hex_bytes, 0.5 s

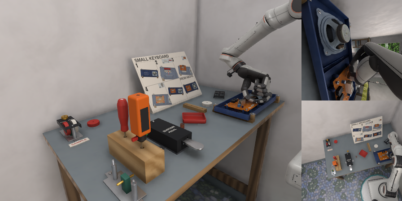R 503 327 834, -19 77 -61, 95 -1 -32, 0, tips 23 53 155, 26 77 157, 9 64 89, -14 61 79, -31 60 72. Camera 364, -1 33 94, 100 4 0

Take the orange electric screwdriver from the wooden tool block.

800800800800800800F7080B7CC8017F68588017F37EB8888037CD88E8037DF866
